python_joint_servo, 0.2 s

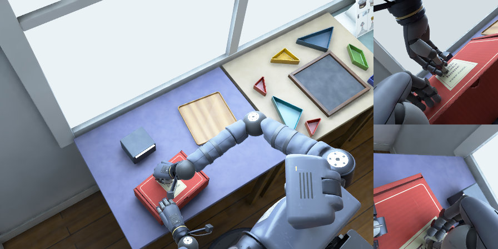R joints 72 1 -99 81 42 -67 67, 516 122 100, -5 -10 -99, 91 41 -9, 5, tips 15 37 124, 21 56 125, 4 59 126, -13 58 122, -27 59 109. L joints 28 64 -85 127 -39 -52 97, 416 182 83, 46 -12 -88, -84 26 -47, 38, tips 15 -20 124, 21 -73 125, 4 -74 125, -12 -73 121, -27 -76 109. Torso joints 737. Base. Camera 63 472 1603, 34 -35 -87, -68 -74 3
right.servo_j([1.257, 0.022, -1.729, 1.416, 0.729, -1.168, 1.173])
right.gripper.move(0.005)
right.move_thumb(0.015, 0.037, 0.124)
right.move_index(0.021, 0.056, 0.125)
right.move_middle(0.004, 0.059, 0.126)
right.move_ring(-0.013, 0.058, 0.122)
right.move_little(-0.027, 0.059, 0.109)
left.servo_j([0.492, 1.115, -1.478, 2.211, -0.676, -0.900, 1.699])
left.gripper.move(0.038)
left.move_thumb(0.015, -0.020, 0.124)
left.move_index(0.021, -0.073, 0.125)
left.move_middle(0.004, -0.074, 0.125)
left.move_ring(-0.012, -0.073, 0.121)
left.move_little(-0.027, -0.076, 0.109)
torso.move(0.737)
base.move(0.000, 0.000, 0.000)

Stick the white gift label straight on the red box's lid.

right.servo_j([1.238, 0.035, -1.740, 1.502, 0.694, -1.219, 1.231])
right.gripper.move(0.007)
right.move_index(0.021, 0.058, 0.126)
right.move_ring(-0.013, 0.057, 0.122)
left.servo_j([0.498, 1.109, -1.481, 2.195, -0.653, -0.886, 1.695])
left.move_thumb(0.015, -0.021, 0.124)
left.move_middle(0.004, -0.073, 0.127)
base.move(0.000, 0.000, 0.001)
